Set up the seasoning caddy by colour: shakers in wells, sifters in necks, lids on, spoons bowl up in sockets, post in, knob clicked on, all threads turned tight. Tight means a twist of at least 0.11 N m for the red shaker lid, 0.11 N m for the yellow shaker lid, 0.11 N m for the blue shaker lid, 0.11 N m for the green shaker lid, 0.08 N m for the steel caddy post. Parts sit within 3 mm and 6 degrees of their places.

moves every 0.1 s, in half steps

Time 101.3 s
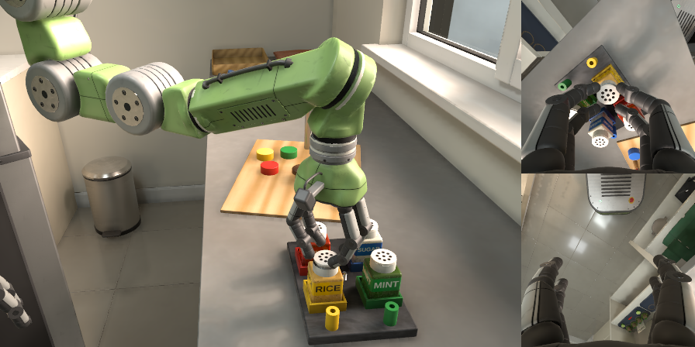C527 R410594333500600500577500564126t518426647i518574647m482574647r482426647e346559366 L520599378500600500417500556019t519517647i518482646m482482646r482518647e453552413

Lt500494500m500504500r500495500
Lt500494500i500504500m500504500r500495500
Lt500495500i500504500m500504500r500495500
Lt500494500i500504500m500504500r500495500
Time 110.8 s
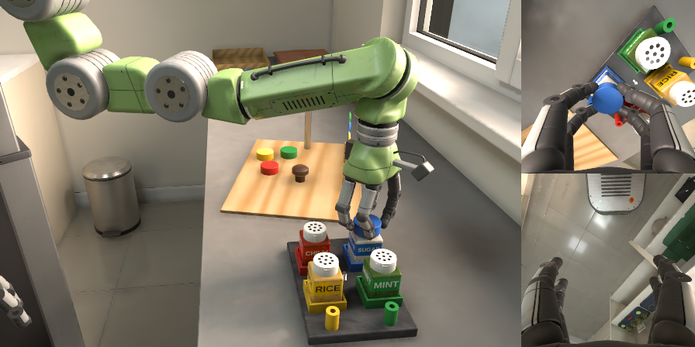C527 R410594333500600500577500564126t518426647i518574647m482574647r482426647e346559366 L540603401500600500423500436024t519519647i518479646m482479646r482520646e466549420

L498502501498608501500t499493498i501510497m501510497r501491497
L498502501500608500500i501509497m501509497r501492497
L498502499500608500500t499493498i501509498m501508498r501492498
Re502498499 L498502499500608500500i501508498m501508498r501492498e503524497
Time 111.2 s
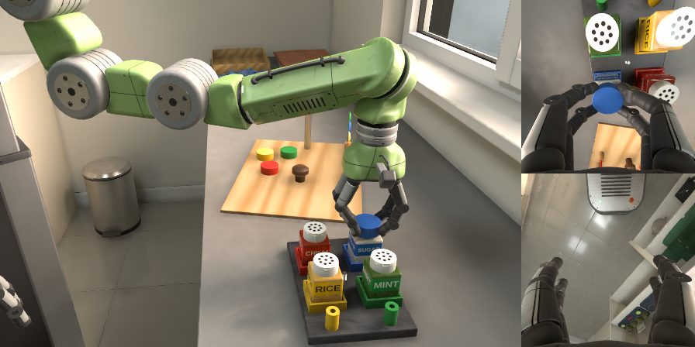C527 R410594333500600500577500564126t518426647i518574647m482574647r482426647e346559366 L540604401500600500401500511025t519520647i518478646m482478646r482520646e466552420

L498502499500606500500t499493498i501508498m501508498r501493498
L498502499500608500500t499494498i501508498m501508498r501493498
L498502499500608500500i501508498m501508498r501493498
L498502499500608500500i501508498m501507498r501493498
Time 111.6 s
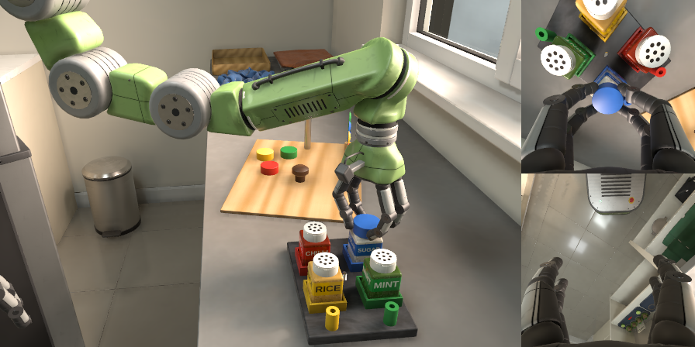C527 R410594333500600500577500564126t518426647i518574647m482574647r482426647e346559366 L540604401500600500439500579026t519520647i518478646m482478646r482520646e467556419

L498502499500608500500i501507498m501507498r501493498
L498502499500606500500i501507498m501507498r501494498
L498502499500608500500i501507498m501507498r501494498
L496502499500608500500e504520499
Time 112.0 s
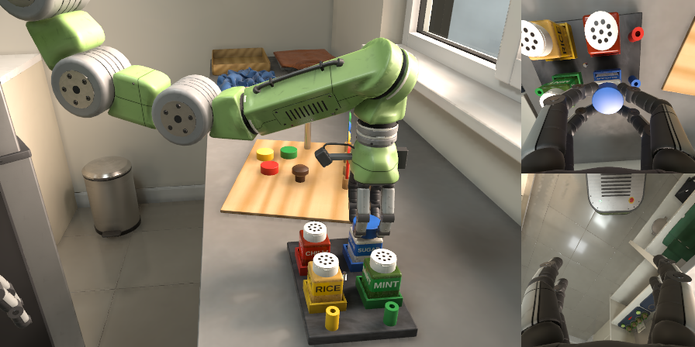C527 R410594333500600500577500564126t518426647i518574647m482574647r482426647e346559366 L540604401500600500514500599026t519520647i518478646m482478646r482521646e468559419

L496502499500608500500
L498502499500608500500
L498502499500606500500
L496502499498606501500
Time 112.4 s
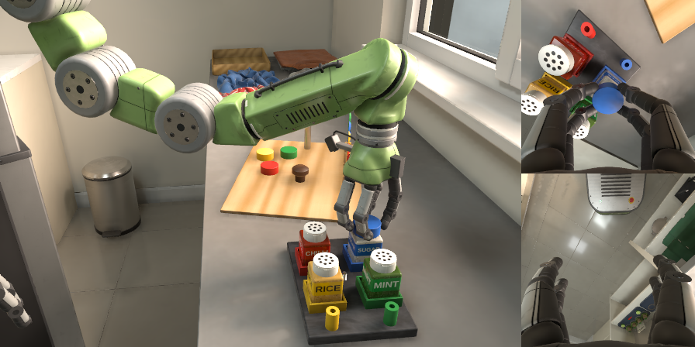C527 R410594333500600500577500564126t518426647i518574647m482574647r482426647e346559366 L540604401500600500580500560026t519520647i518478646m482478646r482521646e468562419

L496502499498608501500
L498502499500608500500
L496502499500608500500
L496502499500608500500
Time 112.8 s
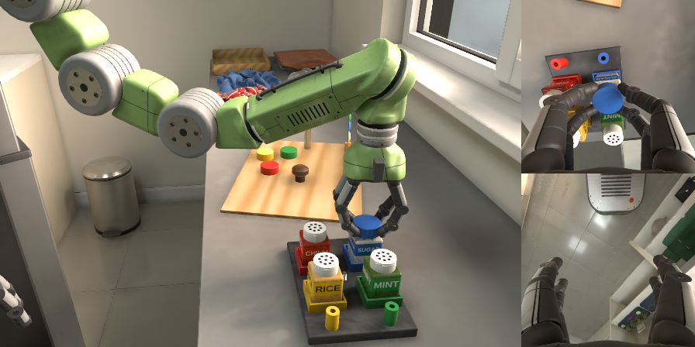C527 R410594333500600500577500564126t518426647i518574647m482574647r482426647e346559366 L540604401500600500599500484026t519520647i518478646m482478646r482521646e469565419

L496502499500606500500
L496500499500600500500t500495499i500505499m500505499r500495499
L496500499500564500500t500498500i500502500m500502500r500498500
L496498499t500501500i500499500m500499500r500501500
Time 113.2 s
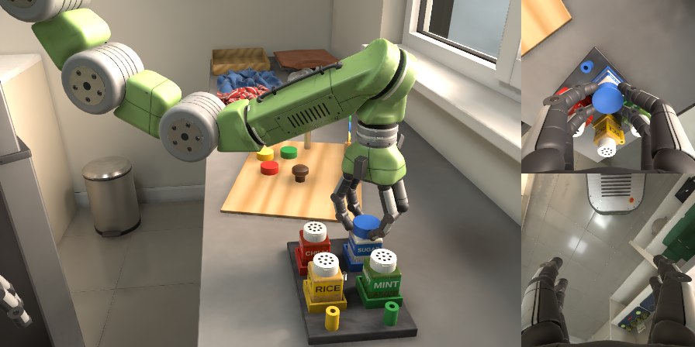C527 R410594333500600500577500564126t518426647i518574647m482574647r482426647e346559366 L540604401500600500574500433027t519521647i518478646m482478646r482521646e469566419

Lt500501500i500499500m500499500r500501500
L496500499498492501500t500502500i500498500m500498500r500502500
L496500499500456500500t500503500i500498500m500497500r500503500
L496500501500416500500t499507500i500495500m500495500r500506500
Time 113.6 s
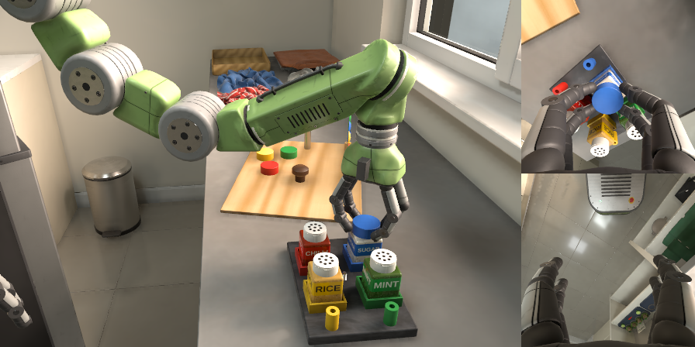C527 R411594333500600500577500564126t518426647i518574647m482574647r482426647e346559366 L540604401500600500587500451032t519524647i518475647m482475646r482524646e469566419

L498498501500396500500i500494500
L498496501500394500500t500503500m500498500r500503500
L498496501500394500500i500499500
L498496501500394500500i500501500
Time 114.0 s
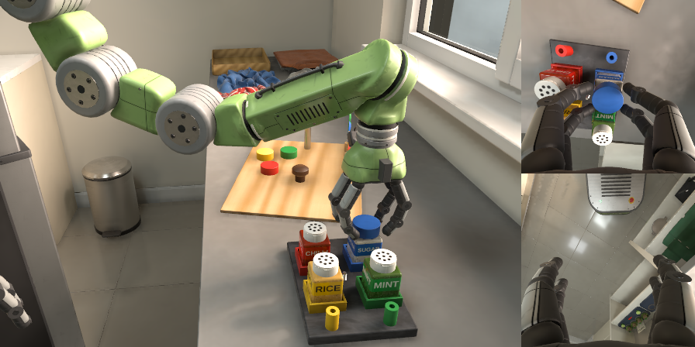C527 R410594333500600500577500564126t518426647i518574647m482574647r482426647e346559366 L540604401500600500596500528042t519528647i518470647m482472647r482528646e468563419

L496498501500394500500e496492501
L496498501500394500500
L498498499500394500500
L498496499502394499500
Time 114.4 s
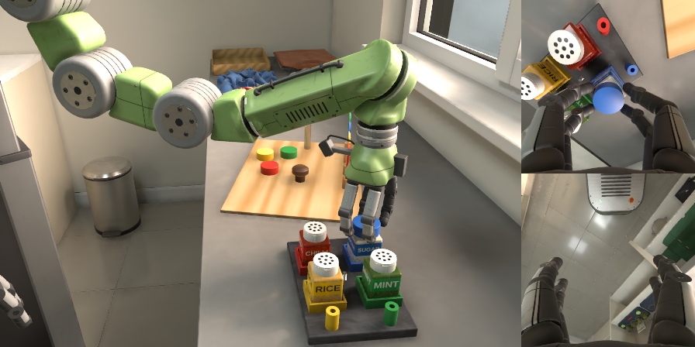C527 R410594333500600500577500564126t518426647i518574647m482574647r482426647e346559366 L540604401500600500547500588040t519528647i518471647m482472647r482528646e468560419

L496496501500394500500e496490499
L496498501500394500500
L498498501500392500500
L498498501500392500500
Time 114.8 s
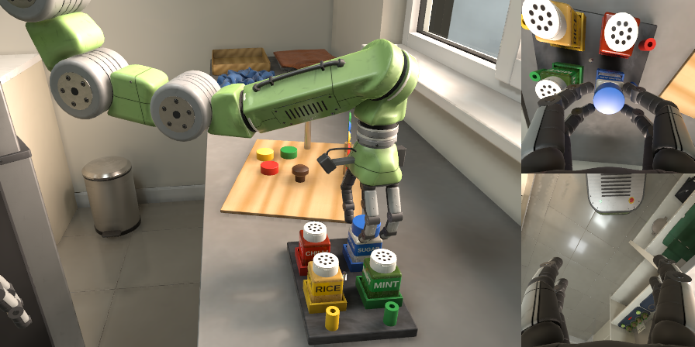C527 R410594333500600500577500564126t518426647i518574647m482574647r482426647e346559366 L540604401500600500469500595040t519528647i518471647m482472647r482528646e467557419

L498498501499394498500
L496498501500394500500e496488499
L496496499500394500500
L498496501500392500500
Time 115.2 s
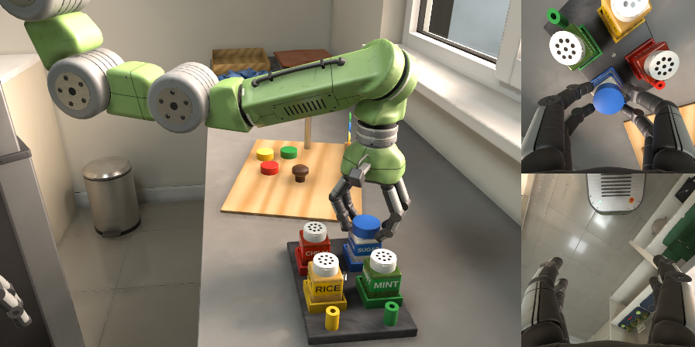C527 R410594333500600500577500564126t518426647i518574647m482574647r482426647e346559366 L540604401500600500410500544040t519528647i518472647m482472647r482528646e466554420

L498498501500394500500
L496498501502394499500e500486500
L496498499502394499500
L498496501499394498500
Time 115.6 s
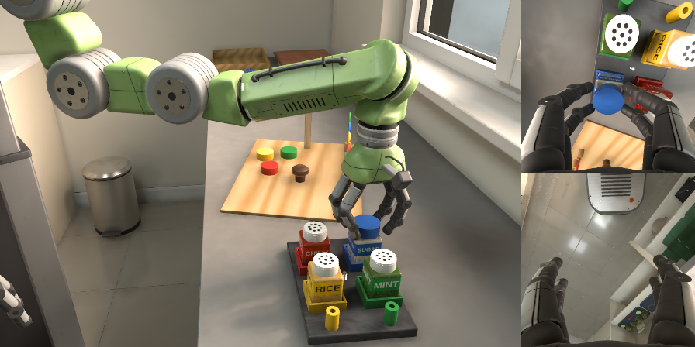C527 R411594333500600500577500564126t518426647i518574647m482574647r482426647e346559366 L540604400499600501406500467040t519528647i518472647m482472647r482528646e466550420

L498498501499394498500
L496498501500394500500e500486500
L496496499500394500500
L498496501500392500500t500496499i500503500m500503500r500498500
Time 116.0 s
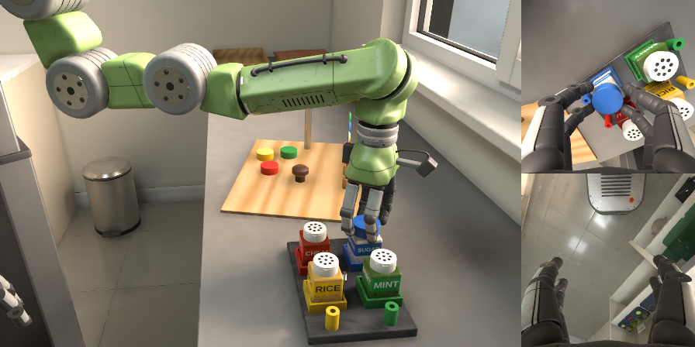C527 R410594333500600500577500564126t518426647i518574647m482574647r482426647e346559366 L540604401499600500458500409040t519528647i518472647m482472647r482528646e466546420

L498498501500394500500t500494499i500505500m500505500r500496500e500492500
L498498501499402498500i500505500r500496500e500500500
L496498499500438500500t500496500i500505500m500505500r500496500
L496496499500478500500t500496500i500505500m500501500r500496500
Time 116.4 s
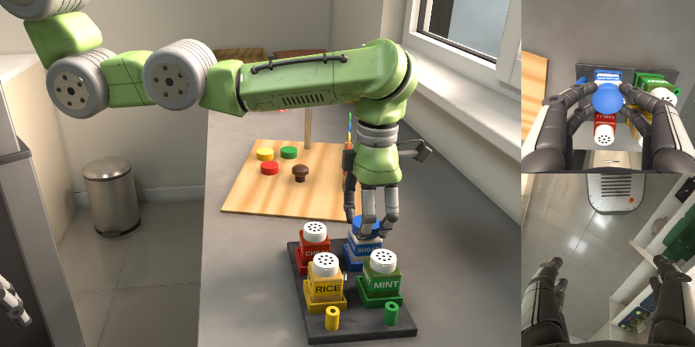C527 R410594333500600500577500564126t518426647i518574647m482574647r482426647e346559366 L540604401499600500514500401029t519522646i518477647m482476647r482523646e466545420

Lt500496500i500501500r500496500
Lt500499500i500503499m500504499r500497500
L498498501t500497498i500508497m500509497r500495498
Lt500498499i500507498m500508498r500496499
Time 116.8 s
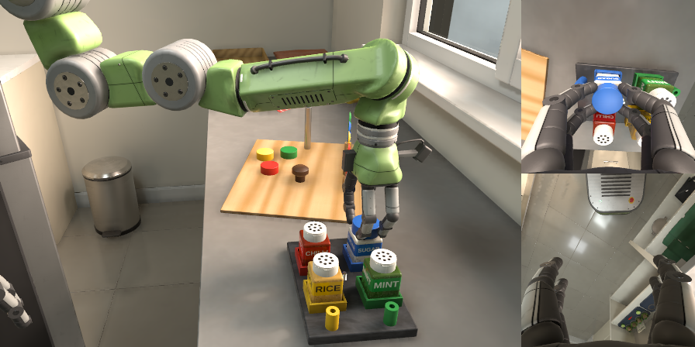C527 R410594333500600500577500564126t518426647i518574647m482574647r482426647e346559366 L540604401499600500514500401028t519521646i518478646m482477646r482522646e466545420

hold
L496498501500510500500m500505499r500495499
L496498501500548500500
Re502498499 L498498501500588500500r500494498e501522498
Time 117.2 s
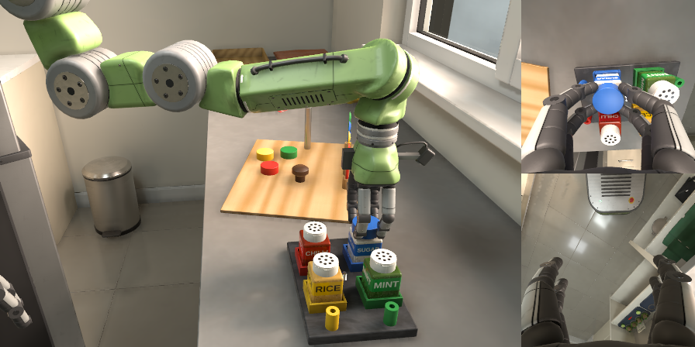C527 R411594333500600500577500564126t518426647i518574647m482574647r482426647e346559366 L540604401499600500490500400028t519522646i518478646m482477646r482523647e466545420

L498498499500606500500t500496499m500506499
L498498499499608498500i500506499r500493498
L498498501499608498500t500496499i500507498m500507498
L496498501500608500500
